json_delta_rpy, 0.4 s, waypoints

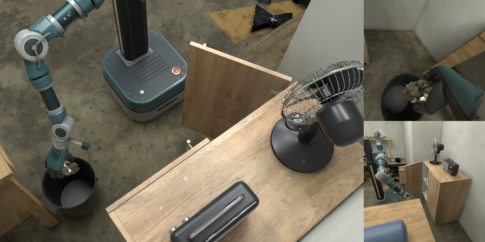R 345 -631 452, -1 6 -100, 43 -90 -5, 56, tips 16 6 124, 21 78 125, 4 78 125, -13 75 122, -28 74 109. Camera 1000 -625 1973, -32 30 -90, 61 79 5

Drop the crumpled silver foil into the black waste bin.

{"arm": {"position": {"x": -9.4, "y": -9.7, "z": -87.5}, "rotation": {"roll": -0.5, "pitch": 2.0, "yaw": -5.3}, "grip": 0.43, "thumb": {"thumb_x": -0.8, "thumb_y": 7.8, "thumb_z": 0.6}, "index": {"index_x": 0.0, "index_y": -4.5, "index_z": -0.7}, "middle": {"middle_x": 0.0, "middle_y": -2.3, "middle_z": -0.6}, "ring": {"ring_x": 0.2, "ring_y": -1.1, "ring_z": -0.3}, "little": {"little_x": 0.0, "little_y": 0.5, "little_z": 0.0}}}
